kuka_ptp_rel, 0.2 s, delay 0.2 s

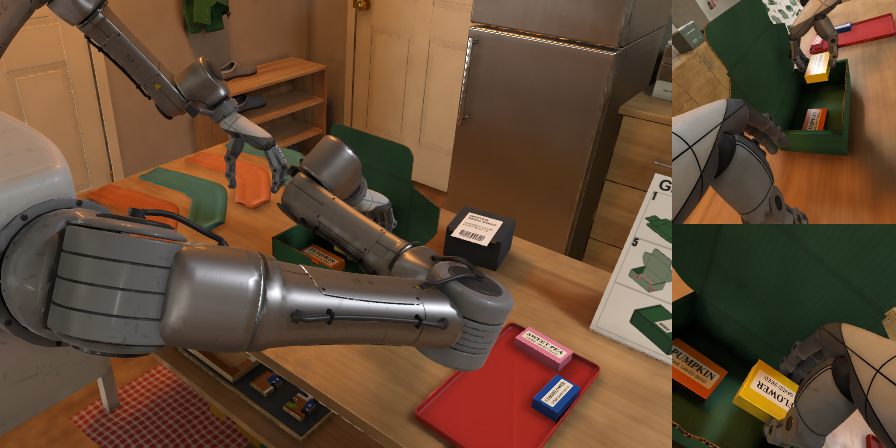R joints 59 39 -65 113 33 -89 81, 653 -69 107, 0 0 -100, 100 -1 0, 45, tips 13 19 134, 25 80 136, 6 80 135, -11 81 131. L joints 110 60 -145 98 18 24 89, 639 208 144, -14 -10 -98, -58 82 0, 75, tips 11 -5 134, 25 -96 136, 6 -97 135, -12 -98 132. Torso joints 738. Base. Camera -106 -634 700, 67 55 -50, 65 -76 3

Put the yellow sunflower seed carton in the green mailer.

R: PTP_REL {A1 0.05, A2 -0.20, A3 0.04, A4 -0.23, A5 -0.09, A6 0.01, A7 0.18}
R: GRIP(29.9)
L: PTP_REL {A1 -0.14, A2 0.03, A3 0.03, A4 -0.18, A5 0.03, A6 0.17, A7 -0.09}
